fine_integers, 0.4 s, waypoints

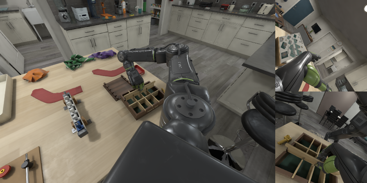R 318 -488 104, -8 -9 -99, -90 44 4, 2, tips 15 38 124, 24 54 126, 6 55 125, -10 43 56, -22 41 51. L 505 138 530, 73 -67 8, -68 -74 2, 96, tips 15 12 123, 21 -106 124, 4 -106 125, -13 -107 122, -28 -104 102. Base. Head -57 46. Camera 66 -70 587, 37 -58 -72, -84 -54 0
31786,-48827,10430,16055,-25606,484,163,1533,3831,12404,2401,5442,12589,620,5546,12500,-1037,4255,5590,-2187,4116,5102,50534,13832,53023,17064,-6437,18341,9600,1503,1200,12308,2112,-10565,12424,400,-10618,12530,-1256,-10689,12154,-2815,-10437,10222,0,0,0,-9999,8086

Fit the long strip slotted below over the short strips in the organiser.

31842,-48799,9935,16078,-25612,477,0,1623,4938,12044,2210,4850,12326,634,5047,12251,-1059,4278,5567,-2088,3986,5219,50587,13859,52987,17055,-6423,18347,9600,1501,1195,12310,2112,-10563,12425,400,-10616,12531,-1257,-10692,12153,-2816,-10435,10223,11,23,3,-9994,8086
